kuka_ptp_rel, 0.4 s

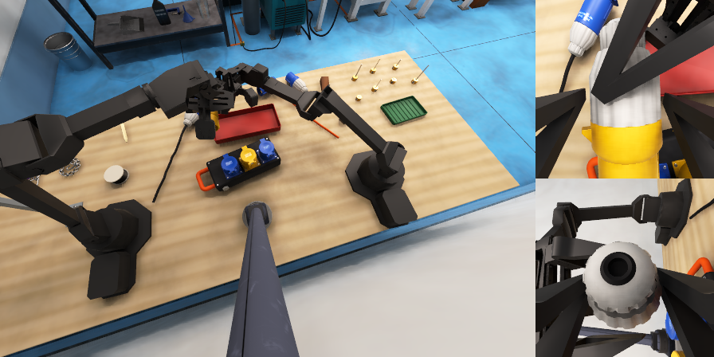R joints 44 69 22 93 93 173, 348 84 188, -73 69 6, 3 11 -99, 49. L joints 65 19 74 -25 83 -121, 333 81 188, 40 12 -91, -10 -98 -18, 64. Camera -105 -12 642, 35 -8 -93, -22 -98 0

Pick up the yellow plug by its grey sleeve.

R: PTP_REL {A1 0.00, A2 0.00, A3 1.22, A4 -0.28, A5 0.25, A6 -1.93}
R: GRIP(38.7)
L: PTP_REL {A1 1.50, A2 -1.10, A3 -2.99, A4 1.04, A5 4.47, A6 -0.14}
